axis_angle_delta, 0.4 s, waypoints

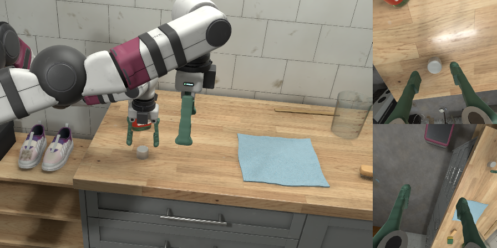R 523 63 355, 0 0 -100, 0 100 0, 100. L 381 418 62, 0 0 -100, 100 8 -1, 66. Camera 548 -604 757, -3 85 -52, 99 8 7

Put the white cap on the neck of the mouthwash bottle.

right position: 0.0 0.0 0.0
left position: 0.0 0.0 -3.6; rotation: 0.79 -0.61 -0.05 0.5; gripper: 5.2
